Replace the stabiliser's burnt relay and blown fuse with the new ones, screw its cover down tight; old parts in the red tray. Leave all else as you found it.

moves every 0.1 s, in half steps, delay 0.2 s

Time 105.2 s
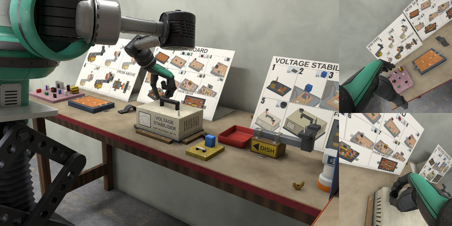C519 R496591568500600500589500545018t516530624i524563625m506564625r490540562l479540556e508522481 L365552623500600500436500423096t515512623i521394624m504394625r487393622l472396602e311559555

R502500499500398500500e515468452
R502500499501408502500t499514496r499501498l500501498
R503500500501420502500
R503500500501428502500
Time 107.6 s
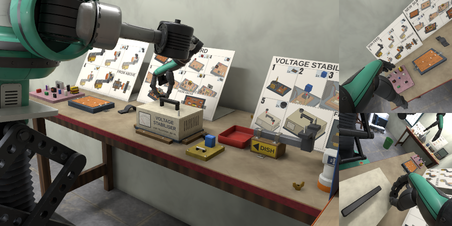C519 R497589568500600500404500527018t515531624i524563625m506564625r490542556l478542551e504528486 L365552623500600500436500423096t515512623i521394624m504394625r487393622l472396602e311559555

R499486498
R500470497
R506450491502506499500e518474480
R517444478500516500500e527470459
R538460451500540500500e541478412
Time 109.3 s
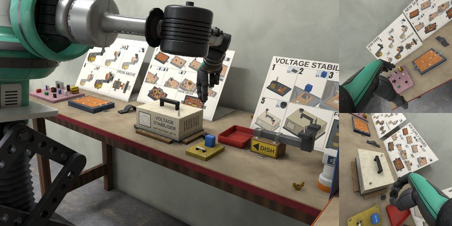C519 R532578521500600500501500600018t515531624i524563625m506564625r490542556l478542551e508516419 L365552623500600500436500423096t515512623i521394624m504394625r487393622l472396602e311560555

R566508414500570500500
R552540431500554500500
R535574456500536500500
R515602480498520501500
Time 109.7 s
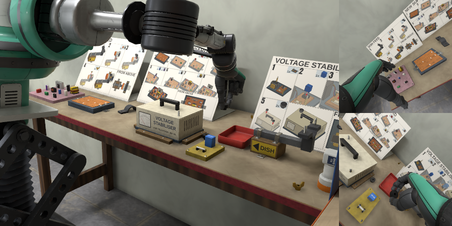C519 R545579502500600500550499587018t515531624i524563625m506564625r490542556l478542551e500513406 L365552623500600500436500423096t515512623i521394624m504394625r487393622l472396602e311559555

R505610494
R498604501
R498590501
R497564502
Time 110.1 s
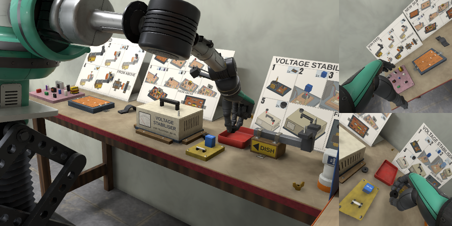C519 R550597496500600500564500576018t515531624i524563625m506564625r490542556l478542551e501515408 L365552623500600500436500423096t515512623i521394624m504394625r487393622l472396602e311560555

R498542501
R501526502
R500522500
R500514500
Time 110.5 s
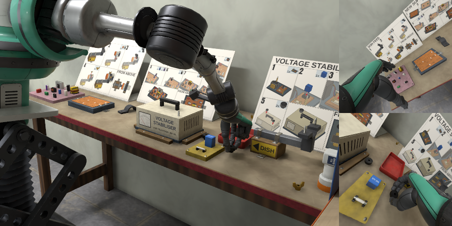C519 R550611496500600500564500577018t515531624i524563625m506564625r490542556l478542551e504519412 L365552623500600500436500423096t515512623i521394624m504394625r487393622l472396602e311559555

hold
hold
hold
hold
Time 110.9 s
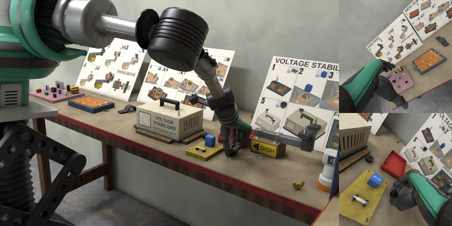C519 R550614496500600500564500577018t515531624i524563625m506564625r490542556l478542551e505520414 L365552623500600500436500423096t515512623i521394624m504394625r487393622l472396602e311559555

Li501500500r500508501l500501501
Li502500500m501500500r500538496l502520507
Lm502500500r502563471l505552498
Li502500500r502554450l507563471
Lr502527451l505542452
Lr501505472
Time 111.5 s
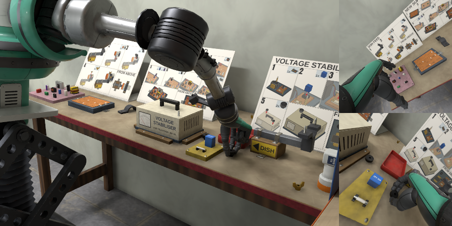C519 R550614496500600500564500577018t515531624i524563625m506564625r490542556l478542551e505520414 L365552623500600500436500423096t515512623i523395624m505394625r488447606l475434607e311559555

Lr501500491l500500482
hold
Rt500507498i500498499m500496498 L511500495t500495501i500509501m500506500r500500499l501499498
Rt501500500i500499500m500499500 L527502486t500489501i500514501m500511500
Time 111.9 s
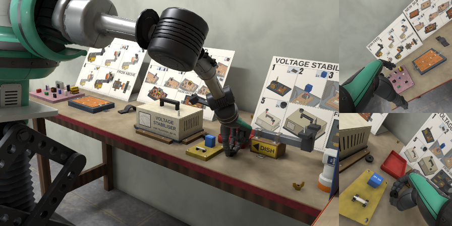C519 R550614496500600500564500577018t515531624i524563625m506564625r490542556l478542551e505520414 L365552623500600500436500423096t515512623i524395624m506394625r490460567l478462561e311559555

Rt500499500i500501500m500501500 L549504472t500489501i500514500m500512500
Rt500498500i500502500m500502500 L571506462t500487500i500511500m500512500
R499492498t500498500i500503500m500502500 L588506452t500488500i500512500m500512500
R500476500t500498500i500503500m500503500 L596508449t500487500i500513500m500512500
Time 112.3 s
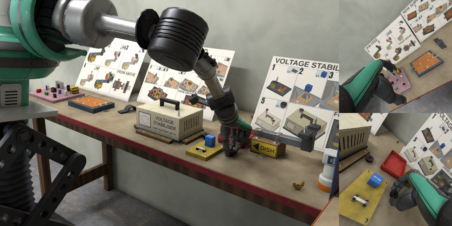C519 R550614496500600500564500577021t515529624i524564625m506565625r490542556l478542551e505520414 L372553619500600500436500423079t515501624i524410625m506405625r490460567l479461560e312560555

R500452500502500499500t500495500i500505500m500505500r500500503l501499503 L599508446t500487500i500512500m501512500
R500434500t500495500r500499504l500499503 L599508446t500489500i500506500m501512500
R500416500i500503500r500498507l501498506 L598508445t500490500i500505500m500510500
R500402500 L599510446t500498500i500504500m500505500
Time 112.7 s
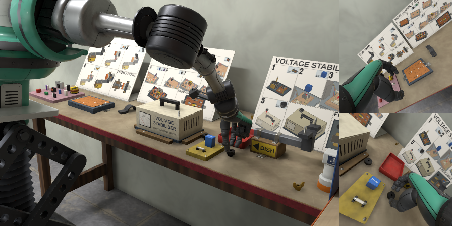C519 R550608496500600500564499577029t515525624i524569625m506570625r490542557l478541552e504518412 L392555609499600500437500423048t515486624i524424625m506420625r490460566l479461560e314557561

R497400502r500500504l500500503 L601508445t500498500i500503500m500503500
R493404510i500501500r500500502l500500502 L601508445t500498500
R490420514r500500502l500500502 L601508445t501488498i499505499m500506498r500500498l500500498
R490444517r500500502 L600508448t500499500i500501500m500501500r500500499l500501500
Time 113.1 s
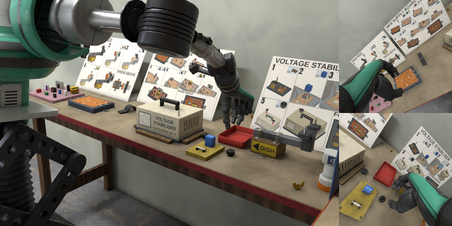C519 R549589497501600501564499577033t515523624i524570625m506571625r490541564l478540557e500514406 L412557598499600500437500422037t515480624i524429625m507428625r490460566l479461560e322553572

R494468512 L602508447t500501500i500499500m500499500
Rr500500501l501500501 L601508445r500500501l500500501
R498496501 L599508446
L599508446
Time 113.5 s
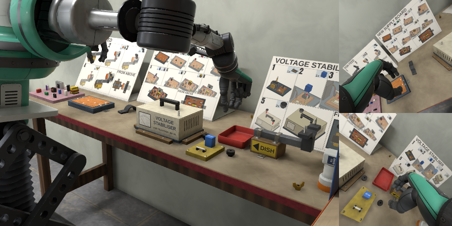C519 R548578500500600500564499577034t515522624i524571625m506571625r490541566l478539559e499512405 L433559588499600500437500422032t515477624i524430625m507429625r490460565l479461560e344557578

L598510445
L598508445
L598508448
L598508448
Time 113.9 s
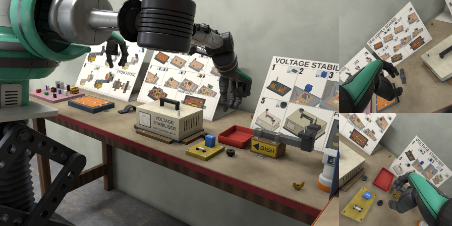C519 R548578500500600500564500577034t515522624i524571625m506571625r490540566l479539560e499512405 L454561577499600500437499422034t515478624i524429625m507429625r490460566l479461560e367559577

L598510448e581476479
L599510446e576454493
L598512448e573438499
L596516449e571432496
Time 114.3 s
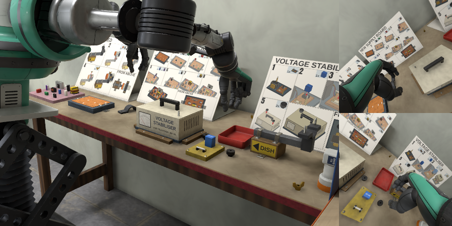C519 R548578500500600500564499577034t515522624i524571625m506571625r490540566l479539560e499512405 L474563566499600500437499422034t515478624i524429625m507429625r490460566l479461560e386557572

L588528452e563448485
L575546457e550478470
L554556466e532498470
L532550480e516498484
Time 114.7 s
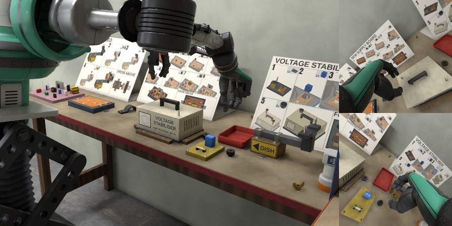C519 R548578500500600500564500577034t515522624i524571625m506571625r490540566l479539560e499512405 L493567555499600500437500422034t515478624i524429625m507429625r490460566l479461560e401544570

L513532491e504494499
L503514498
L498504501499500498500
hold
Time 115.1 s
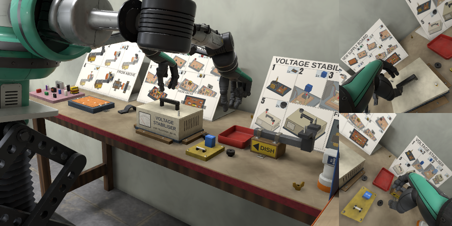C519 R548578500500600500564499577034t515522624i524571625m506571625r490540566l479539560e499512405 L499576551499600500437500422034t515478624i524429625m507429625r490460566l479461560e406543566

hold
L505516497t500499500i500501500m500501500e503494500
L510530493t501489498i500505499m500505499r500500499l500500499e506488501
L511540492t500498500i500502500m500502500r500499500l501500500e507484500
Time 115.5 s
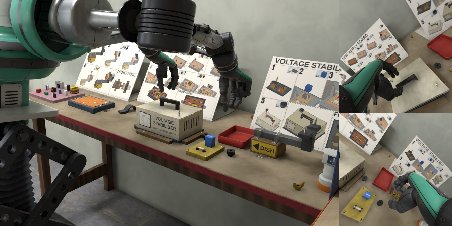C519 R548578500500600501564499577034t515522624i524571625m506571625r490540566l479539560e499512405 L499577552500600500437500422034t515478624i524429625m507429625r490460566l479461560e406543566

L510542493t500494499i500503499m500503499e507486500
L508538497t501482495i499509498m499509497r500500498l500500498e503492500
L502530499t500499500i500501500m500501500r500501500l499500500e501496502
L500516500t501490497i499505499m500505499r500500498l500500498
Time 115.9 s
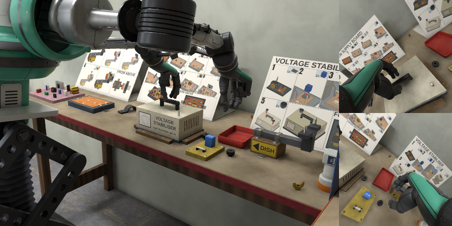C519 R548578500500600501564499577034t515522624i524571625m506571625r490540566l479539560e499512405 L502585550500600500437500422024t516472623i524432625m507432624r490459566l479461560e408540566

Lt499512503i501495502m500495503r500500501l500500501
L500500500500502500500t499509502l501500501
Lt499511503m500496502
Lt500504501i500499500m500499500
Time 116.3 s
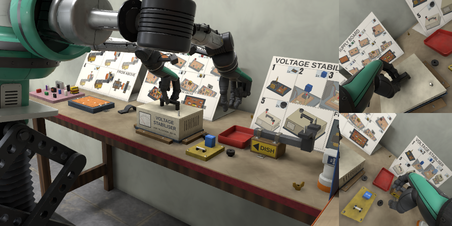C519 R548578500500600500564499577034t515522624i524571625m506571625r490540566l479539560e499512405 L502588550500600500437500422018t516468623i523435625m506435625r490460565l478461559e408540566

Lt500497500i500504499m500504499
Lt500492500i500506500m500506500
Lt500494500m500505500
Lt500495500i500504500m500505500
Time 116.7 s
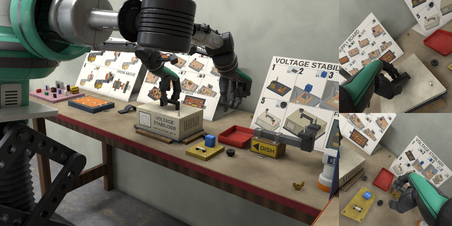C519 R548578500500600500564499577034t515522624i524571625m506571625r490540566l479539560e499512405 L502588550500600500437500423024t515473624i524434625m506434625r490460566l479461560e408540566

Lt500495500i500506500m500506500
Lt500495500i500501500m500501500
Lt500495500
Lt501493498i499504499m500505498
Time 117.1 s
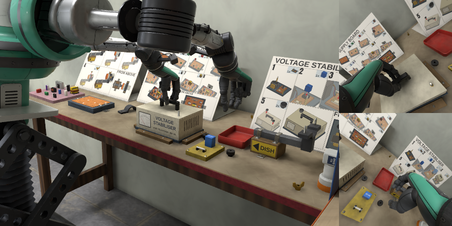C519 R548578500500600500564500577034t515522624i524571625m506571625r490540566l479539560e499512405 L502588550500600500437500423012t515466625i524439626m506440626r490460566l479461560e408540566

Lt502481493i498512496m499512495r500500498l500500498
Lt504471486i497518493m499517492r500500497
Lt504469484i497518492m499517491l501500497
Lt504468484m499518491r500500497
Li496517493r500500497l501499497
Lm500517492
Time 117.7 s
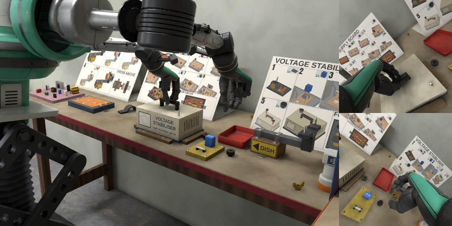C519 R548578500500600500564500577034t515522624i524571625m506571625r490540566l479539560e499512405 L502588550500600500437500423008t515464624i525441625m506441625r490460563l479461557e408540566

Lr500500497l500500498
Ll500500498
Lr500499497l500500498
Lm496514493r500503503
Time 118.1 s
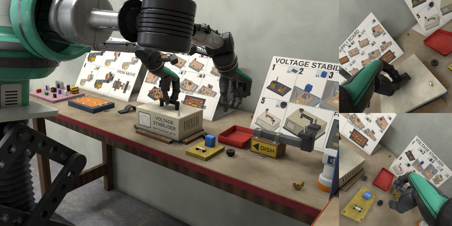C519 R548578500500600500564499577034t515522624i524571625m506571625r490540566l479539560e499512405 L502588550500600500437500423008t515464624i524441625m509441625r490460560l479460554e408540566

hold
hold
Lr500502503
Lr500502503
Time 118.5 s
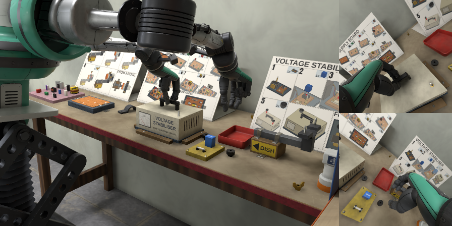C519 R548578500500600500564499577034t515522624i524571625m506571625r490540566l479539560e499512405 L502588550500600500437500423008t515464624i524441625m508441625r491463562l479460553e408540566

Lr500502503
hold
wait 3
L498484501e503482508
L498468501e507466513
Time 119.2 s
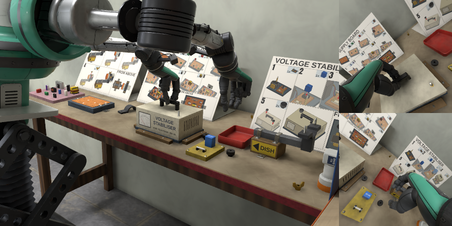C519 R548578500500600500564499577034t515522624i524571625m506571625r490540566l479539560e499512405 L502588550500600500437500423008t515464624i524441625m508441625r491466565l479460553e408540566

L500450500e507460513
L499438498e507454513
L498416501e508442514
L498398501e508426514
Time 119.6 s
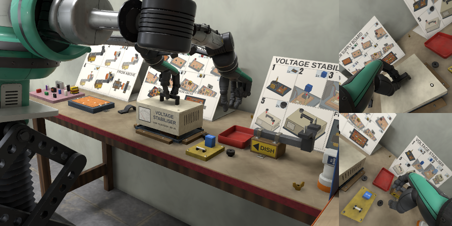C519 R548578500500600500564500577034t515522624i524571625m506571625r490540566l479539560e499512405 L502581550500600500436500423008t515464624i524441625m508441626r491466565l479460553e408535568

L497388502500498500500e507420513
L490390507e499432513
L460420523500496500500e473462531
L427452542500494500500e444484552
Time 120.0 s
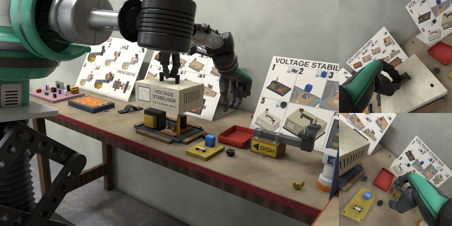C519 R548579500500600500564500577034t515522624i524571625m506571625r490540566l479539560e499512405 L501561550501600500437500422008t515464624i524441625m508441626r491466565l479460553e410521571

L403480554498492501500e425498563
R496498505 L399490558500492503500e415504560
R488500518 L399496558500492503500e411506554
R477500536 L400496556500494503500e406504547
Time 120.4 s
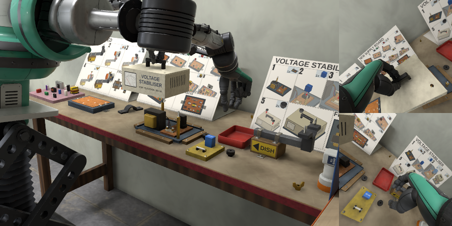C519 R548579500500600500564500577034t515522624i524571625m506571625r490540566l479539560e499512405 L487552559501600500440500420008t515464624i524441625m508441626r491466565l479460553e400516580

R460504561 L399500555500492503500e403506542
R449502580 L400498556498492501500e400504535
R440504592 L400496559500492500500e394502527
R438504596 L399496558500492500500e388500519
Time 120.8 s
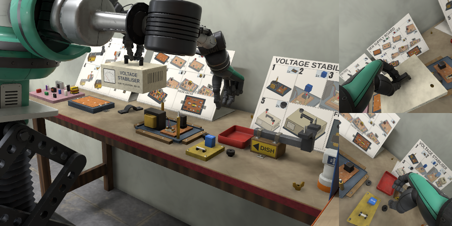C519 R542579509500600500564500577034t515522624i524571625m506571625r490540566l479539560e502514409 L466552570501600500445500417008t515464624i524441625m508441626r491466565l479460553e381517590

R438504596 L397496556500492503500e387500510
R438504596 L399498555500492503500e385498501
R439510593 L406498555500492503500e388496494
R438522589e521524591 L413496550498494501500e395494484
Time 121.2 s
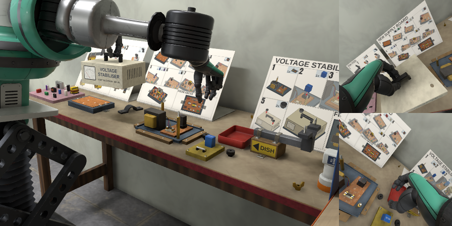C519 R530580528500600500564500577034t515522624i524571625m506571625r490540566l479539560e509519423 L446551581501600500449500414008t515464624i524441625m508441626r491466565l479460553e358517594

R445544574e512526580 L432496539498494501500e417494483
R455560554e504530564 L453496526
R469562532e499528540 L477496512501498502500
R482546516 L492496503
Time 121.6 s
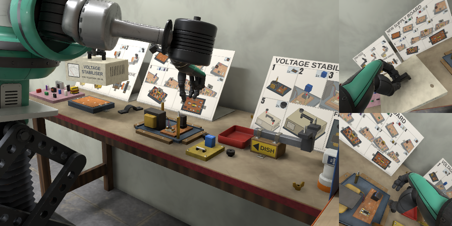C519 R518586545500600500564500577034t515522624i524571625m506571625r490540566l479539560e513524441 L429551591501600499453500412008t515464624i524441625m508441626r491466565l479460553e337516592

R493524505
hold
hold
hold
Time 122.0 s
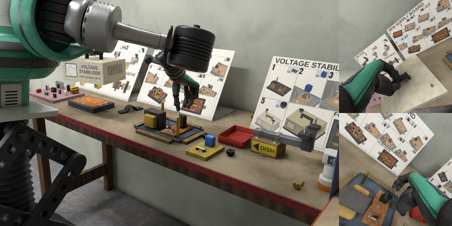C519 R515595549500600500564500577034t515522624i524571625m506571625r490540566l479539560e513529447 L428551592500600500453500411008t515464624i524441625m508441626r491466565l479460553e334516591

hold
hold
hold
hold
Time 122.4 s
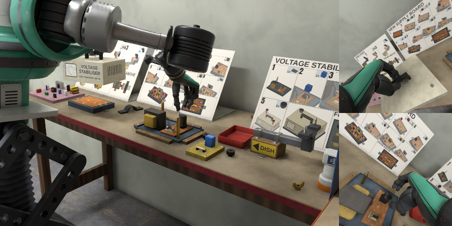C519 R515595549500600500564500577034t515522624i524571625m506571625r490540566l479539560e513529447 L427551592500600500453500411008t515464624i524441625m508441626r491466565l479460553e334516591

R498512497
R497528495501502502500
R497538495
R499538498
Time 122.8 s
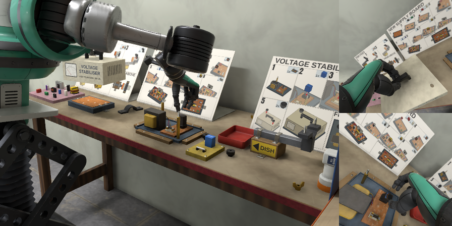C519 R514596548500600500564500577034t515522624i524571625m506571625r490540566l479539560e513529447 L427551592500600500453500411008t515464624i524441625m508441626r491466565l479460553e334516591

R499534498
R499528498
R499518498
hold
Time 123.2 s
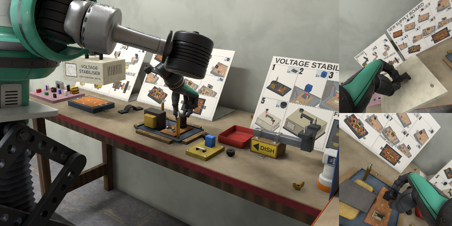C519 R514604548500600500565500576034t515522624i524571625m506571625r490540566l479539560e512532448 L428551592500600500453500411008t515464624i524441625m508441626r491466565l479460553e334516591

hold
hold
Rt500505500i500496500m500495500
hold
Rt500505500m500495500
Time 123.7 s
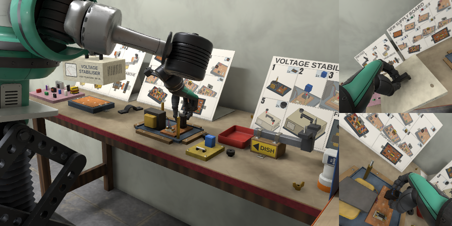C519 R514606548500600500565500576034t515522624i524571625m506571625r490540566l479539560e512533448 L427551592500600500453500411008t515464624i524441625m508441626r491466565l479460553e334516591

Rt500504500i500496500m500495500
R500498500t500504500m500495500
Rt500504500i500496500m500499500
Rt500504500i500496500
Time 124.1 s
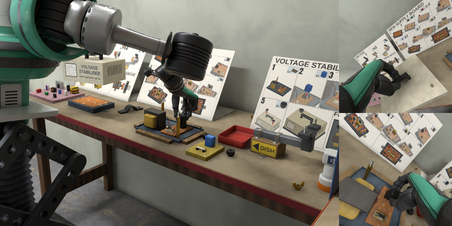C519 R514606548500600500565500576022t515529624i524566625m506565626r490540566l479539560e512533448 L427551592500600500453500411008t515464624i524441625m508441626r491466565l479460553e334516591

Rt500499500i500498501
Rt501515495i499494498m500491497r500500499l500500499
Rt503530488i497487495m499484493r500500497l500500497
Rt505540480i497481492m499479490
Rr500500497
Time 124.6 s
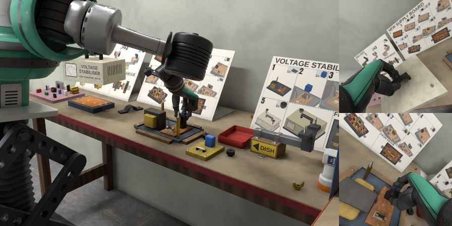C519 R514605548500600500565500576018t515531624i524564625m507564625r490540566l479539559e512533448 L427551592500600500453500411008t515464624i524441625m508441626r491466565l479460553e334516591

Ri497481492m498479490r500500497l501500498
Rl501501498
Rr500500497l501501498
Rr500500497l500500498
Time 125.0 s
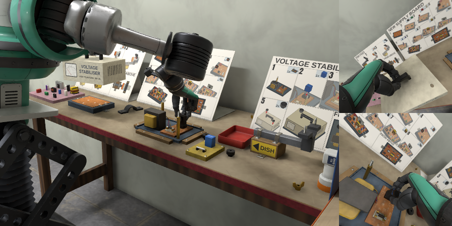C519 R514606548500600500565500576016t515533624i523563625m505563625r490540562l479540556e512533448 L428551592500600500453500411008t515464624i524441625m508441626r491466565l479460553e334516591

hold
R503494498r500501497l500500498
R503486498
R503478498
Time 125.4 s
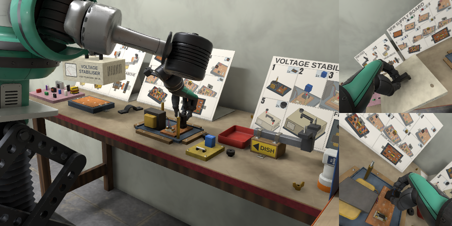C519 R514606548500600500564500577016t514533624i522563625m503563625r490540559l479540553e512533448 L427551592500600500454500411008t515464624i524441625m508441626r491466565l479460553e334516591

R502472499r499501499l500501499
R502462499
R502460499
R499454498i499480492m503481490r500501499l500501499
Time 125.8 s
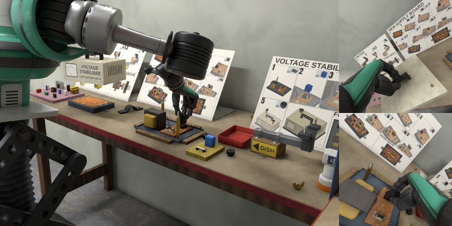C519 R514603548499600500564500576016t514532624i522563625m503562625r490542557l479541552e512533447 L428551592500600500453500411008t515464624i524441625m508441626r491466565l479460553e334516591

R500436500e507472495
R503414500
R506400498t502539480m497481491
R527410490
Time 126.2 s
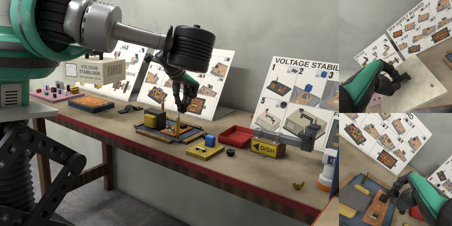C519 R514591548500600501565500576016t516532624i524563625m509562625r490542556l478542551e513529446 L428551592500600500453500411008t515464624i524441625m508441626r491466565l479460553e334516591

R561436486
R589466481t505539480i496482493m496480490r500501500
R603486478
R606498476
